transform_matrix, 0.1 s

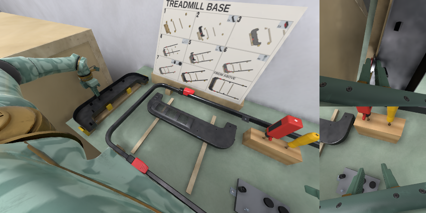R 405 -354 153, 43 24 -87, 51 -86 1, 40. L 361 664 71, -1 1 -100, 0 -100 -1, 11. Base. Head 32 50. Camera 145 41 553, 54 34 -77, 53 -85 0
right matrix: 0.748 0.505 0.431 0.405 0.442 -0.863 0.245 -0.354 0.496 0.007 -0.869 0.153; gripper: 0.040
left matrix: 1.000 0.003 -0.010 0.361 0.003 -1.000 0.008 0.664 -0.010 -0.008 -1.000 0.071; gripper: 0.011
base: 0.000 0.000 0.000
head: 0.560 0.873

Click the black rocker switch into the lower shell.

left matrix: 1.000 0.002 -0.004 0.361 0.002 -1.000 0.003 0.664 -0.004 -0.003 -1.000 0.071; gripper: 0.000
head: 0.558 0.873
